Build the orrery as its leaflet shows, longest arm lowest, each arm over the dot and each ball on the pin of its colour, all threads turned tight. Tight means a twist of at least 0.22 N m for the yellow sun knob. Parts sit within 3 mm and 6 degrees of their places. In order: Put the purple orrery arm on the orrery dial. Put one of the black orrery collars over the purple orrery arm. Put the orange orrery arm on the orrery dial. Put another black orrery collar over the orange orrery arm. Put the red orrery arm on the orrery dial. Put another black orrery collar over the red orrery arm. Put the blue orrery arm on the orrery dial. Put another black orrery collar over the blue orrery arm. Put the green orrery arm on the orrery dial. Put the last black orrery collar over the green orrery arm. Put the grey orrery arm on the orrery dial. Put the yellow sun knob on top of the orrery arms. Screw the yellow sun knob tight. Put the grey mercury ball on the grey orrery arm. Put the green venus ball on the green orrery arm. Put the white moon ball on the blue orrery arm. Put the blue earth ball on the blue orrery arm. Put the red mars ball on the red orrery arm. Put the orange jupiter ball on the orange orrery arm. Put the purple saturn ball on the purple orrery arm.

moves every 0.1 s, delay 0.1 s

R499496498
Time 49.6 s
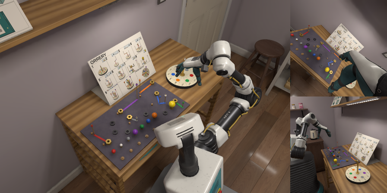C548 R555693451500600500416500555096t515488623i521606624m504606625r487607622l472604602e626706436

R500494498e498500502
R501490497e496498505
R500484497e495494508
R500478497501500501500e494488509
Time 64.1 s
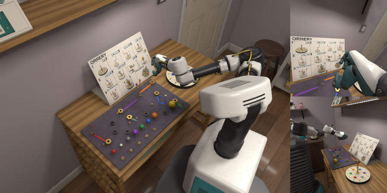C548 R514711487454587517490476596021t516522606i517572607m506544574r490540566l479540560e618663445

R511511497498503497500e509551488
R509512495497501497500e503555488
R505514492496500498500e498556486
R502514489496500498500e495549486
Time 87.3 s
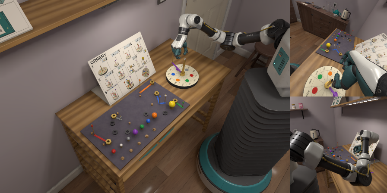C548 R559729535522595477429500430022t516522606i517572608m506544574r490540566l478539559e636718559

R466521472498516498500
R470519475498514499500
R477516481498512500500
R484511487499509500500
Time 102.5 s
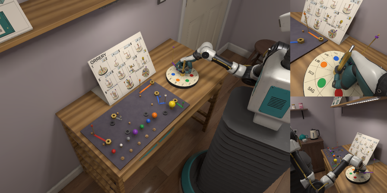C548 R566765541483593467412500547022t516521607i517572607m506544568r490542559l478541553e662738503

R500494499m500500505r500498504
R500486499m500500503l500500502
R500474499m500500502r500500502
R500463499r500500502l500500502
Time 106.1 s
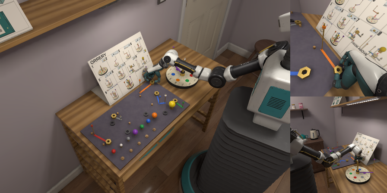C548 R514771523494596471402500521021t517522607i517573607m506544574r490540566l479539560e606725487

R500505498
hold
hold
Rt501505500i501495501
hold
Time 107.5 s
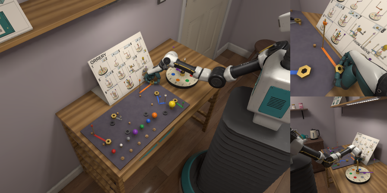C548 R514774523494596471402500521014t517526606i518564607m506544571r490540564l479539557e606725487

Rm500500497
Ri504480488m500500497r500500497l500500498
Rm500500497l500500498
R500494499m500500497r499500497l500500498
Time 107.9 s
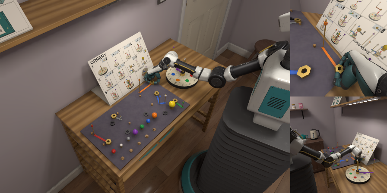C548 R514774523494596471402500521013t518526607i518565608m506544568r491540560l479540555e606725487

R500486499
R502475499m500501497r500501498l500501498
R504465500
R509457502
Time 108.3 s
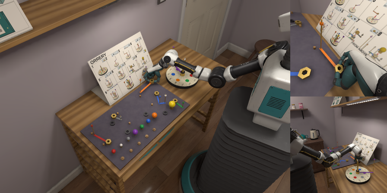C548 R514769523494596471402500521013t517527607i520565608m506544564r490540558l479540552e606725486

R516452505500498500500r499501499l500501499
R526454508
R535460512500497500500
R541466514499496500500r500502499
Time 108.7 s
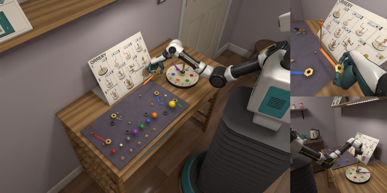C548 R520752525494596472402499520013t517527607i520564608m506545563r490541556l478542551e609726489

R545471515499495499500
R547475516499496499500
R548477516500496500500
R548477516500495500500
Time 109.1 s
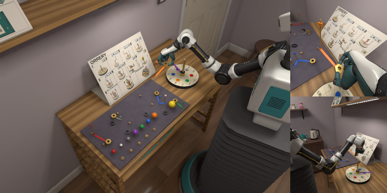C548 R538740531495596472401500515013t517527607i520564608m506545563r490543556l478542551e620729499

R548477516499495499500
R544478515499496499500
R538481513499497500500
R530484509499497500500
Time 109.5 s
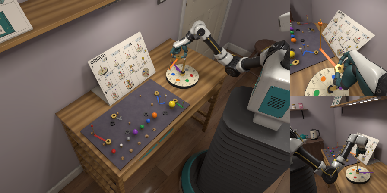C548 R557732538497596472400500509013t517527607i520564608m506545563r490543556l478542551e639727514

R522488506
R513492503t504519490i502480489
hold
hold
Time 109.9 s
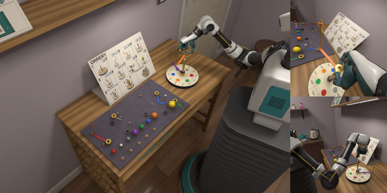C548 R566727542498596471400500507013t517527607i519564608m506545563r490543556l478542551e652721523

R500498499500499500500
hold
hold
hold
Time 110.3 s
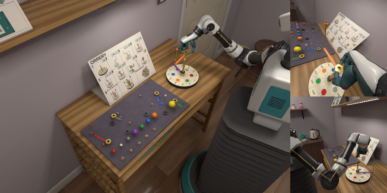C548 R566727542498596471400500506013t519527607i517564608m506545563r490543556l478542551e653721523

hold
R500503498500497500500
R500509497500495500500
R500512497500494500500
R500512497500494500500
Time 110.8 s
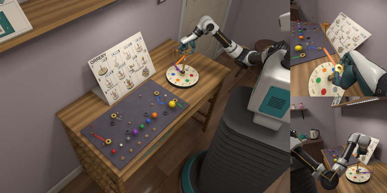C548 R567729542499596471400500502013t519527607i517564609m506545563r490543556l478542551e652721523

R500511498t500520489
R500511498
R500511499
R500510498
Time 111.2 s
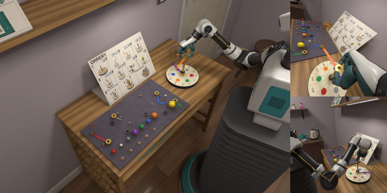C548 R567735541501596471400500497013t519527607i517565609m506545563r490543556l478542551e652723521

R500510498
R500511499
R500515499
R501520499t499519490i504480487
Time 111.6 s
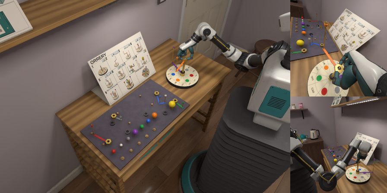C548 R566740541501596470400500497013t519527607i517565609m506545563r490543556l478542551e652725519

R500529499
R500534499
R500536499
R500535499
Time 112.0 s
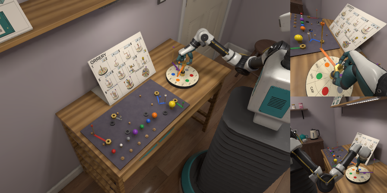C548 R566751541501596470400500497013t519527607i520565609m506545563r490543556l478542551e653729515

R500532498i501480489
R500525498
R500515499
hold
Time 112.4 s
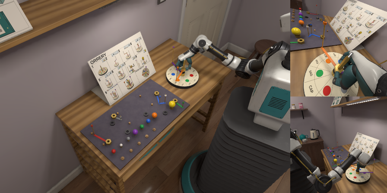C548 R567762541501596470400500497013t518527607i519565608m506545563r490543556l478542551e653732512

hold
hold
R500497499501501500500
R500497499501502500500
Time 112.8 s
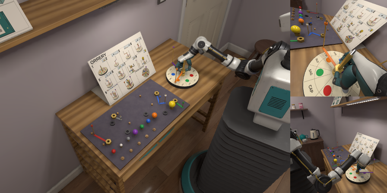C548 R567763541501596470400500497013t518527607i518565608m506545563r490543556l478542551e653732511

R500497499500503500500
R500498499500503500500
hold
hold
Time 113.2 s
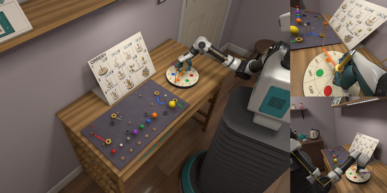C548 R567763541500596471400500501013t518527607i518565609m506545563r490543556l478542551e654733511

R500498500500501500500
R500498500500502500500
hold
hold
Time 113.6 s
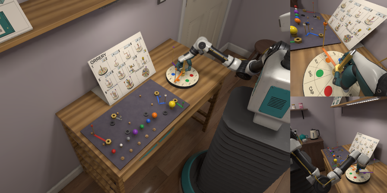C548 R567763541499596471400500503013t518527607i518565609m506545563r490543556l478542551e654733510

Rt500515493i503483491
Rt500505498i501494498
Rt500499500i499501500
Rt500496500i499504500
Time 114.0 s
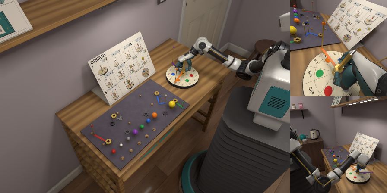C548 R567763541499596471400500503013t518527607i519565609m506545563r490543556l478542551e655733510

Rt499495500i499505500
Rt499494500i499506499m500499505r500498504l500499504
Rt499498499i499503499m500498507l500499503
Ri499501499m500499509r500498507l501498506
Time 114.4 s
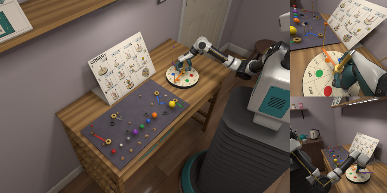C548 R567763541499596471400500503021t517522607i518570609m506544564r490543556l478541551e654733511

R500497498t500502499m500500506r500500504l500500503
R500489498t500501500m500501504r500500502l500500503
R500479498r500500502l500500502
R500466499r500500502
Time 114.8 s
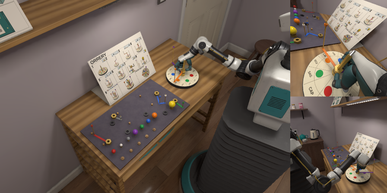C548 R566762541499596471400500503020t517522606i517572608m506543573r490541563l478540556e654732511

R501456499m500500501
R500447499r500500502l500500501
R498445497499500500500t500498500i500501500
R493452492497498500500
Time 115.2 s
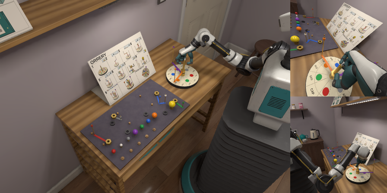C548 R566746541499596471400500503020t517522607i517572608m506544574r490541565l478540558e654728517

R488462487495497500500r500499501l501499501
R487474486494496500500i500501500
R489484488494497500500
R494492493
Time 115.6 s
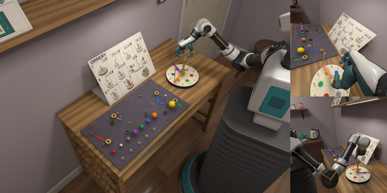C548 R563730537500594466400500500023t517521607i517573608m506544574r490540566l479539560e647724520

R498496496
R500498498
hold
hold
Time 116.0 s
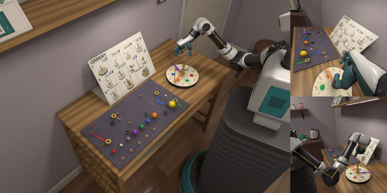C548 R561728536501593463400500498023t517521607i517573608m506544574r490540566l479539560e644723520

hold
B500500501
B501502508
B503505520
B505508535
B506511547
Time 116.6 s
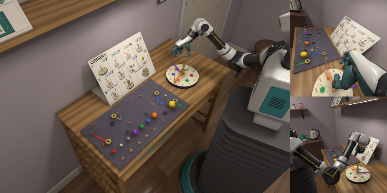C548 R557728533501593463400500496023t517521607i517573608m506544574r490540566l479539560e640723519

B507513559
B508515565
B509516571
B509517573
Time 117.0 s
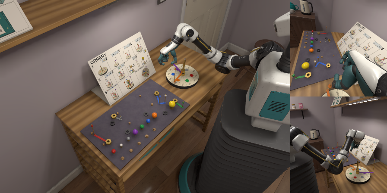C548 R534728513508593464402500479023t517521607i517573608m506544574r490540566l479539560e618724513

B509516571
B508515565
B507513556
B506510545
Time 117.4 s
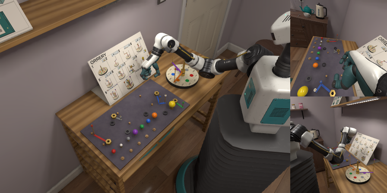C548 R509728483516593466409500458023t517521607i517573608m506544574r490540566l479539560e592723502

B504507534
B502504518
hold
hold
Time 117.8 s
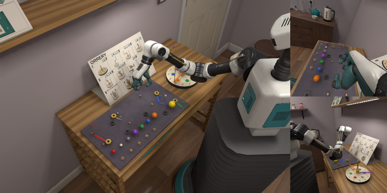C548 R500728467519593468414500449023t517521607i517573608m506544574r490540566l479539560e581723495

hold
hold
hold
R501507498
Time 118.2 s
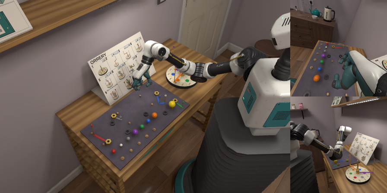C548 R501728467519593468414500449023t517521607i517573608m506544574r490540566l479539560e581723494

R501516498
R501528497
R501537496500499500500
R501546495
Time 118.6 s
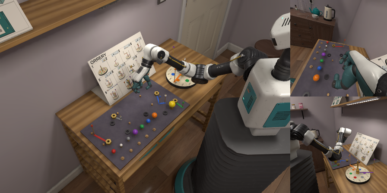C548 R501735467519593468414500449023t517521607i517573608m506544574r490540566l479539560e583726493

R501550495
R501547495
R501540495
R501529496501499500500
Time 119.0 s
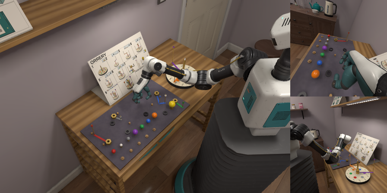C548 R501755465520593468414500448023t517521607i517573608m506544574r490540566l479539560e587732487

R501519497
R501508499
R501502499
R501498499500500501500
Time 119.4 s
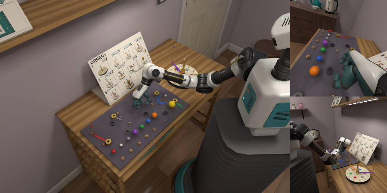C548 R501764464520593468415501448023t517521607i517573608m506544574r490540566l479539560e588734483

hold
hold
R503502495
R506507491
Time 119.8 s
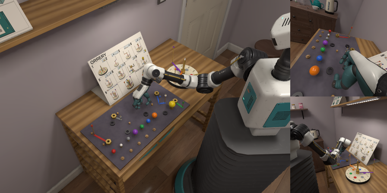C548 R501764464519593468415500448023t517521607i517573608m506544574r490540566l479539560e588734483

R509512487
R510513486
R508513488
R505512492
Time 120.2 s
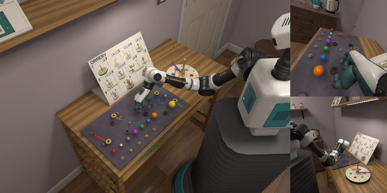C548 R504769460520593468415500448023t517521607i517573608m506544574r490540566l479539560e592737480

R503511496
R502509498
R501505499
hold
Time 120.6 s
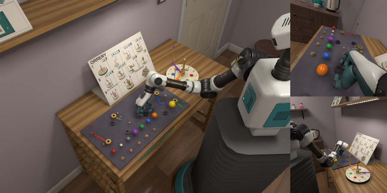C548 R505774458520593468415500448023t517521607i517573608m506544574r490540566l479539560e593739478

hold
Rt500505500i500495500
hold
Ri501495500
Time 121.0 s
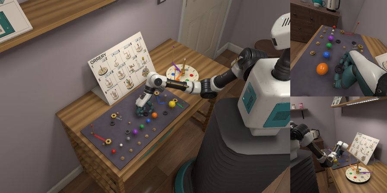C548 R505775458519593468415500448020t517523607i517571608m506544574r490540566l479539560e593739478

Rt500502500i501495500
Ri501495500
Rt500502500i500495500
Rt500499500i500499500
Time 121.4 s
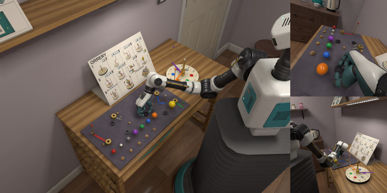C548 R505775458519593468415500448014t517526607i518565608m506544574r490540566l479539560e593739478

Rt500501499i500498499m500500499r500500499l500500499
Rt500504498i501496497m500500497r500500497l500500498
Rt500506498i501495497l501500497
Rm500500497r500500497
Rt500506498i501493498m500500497r500500497l501501497
Rm500500497r500500497
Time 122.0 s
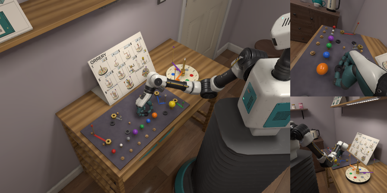C548 R505774458519593468415500448013t517527607i518565608m506544571r490540563l479539557e593739478

Ri501492497m500500497r500500497l500500498
Rm500500497r500500497l500500498
hold
R500495499m500500497r500501497l500501498
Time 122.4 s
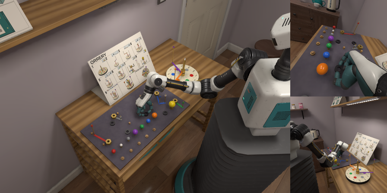C548 R505774458519593468415500448013t517527607i517565608m506544567r490540560l479539554e593739478

R500488499
R500478500
R501468503500501500500m500501498r499501499l500501499
R501461510500504500500
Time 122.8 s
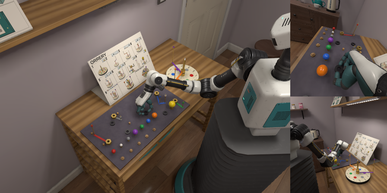C548 R505770458519593468415500448013t517527607i517565608m506544565r490541557l479540552e593738479

R501457518500506500500
R501455524500508500500r500502499l500501499
R501455527500508500500
R501456527500508500500
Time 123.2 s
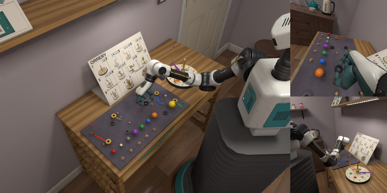C548 R504754465517593467411500454013t517527607i517565608m506545563r490542557l478541551e593733489

R501456527500508500500
R501459524500508500500
R501464521500507500500
R501471516499506500500
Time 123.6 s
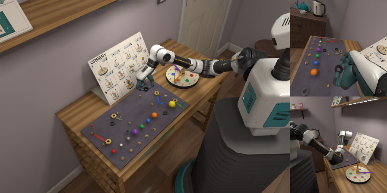C548 R504737476513593466406500465013t517527607i517565608m506545563r490543556l478542551e595723504

R500479511499504500500
R500487506500502500500
hold
hold
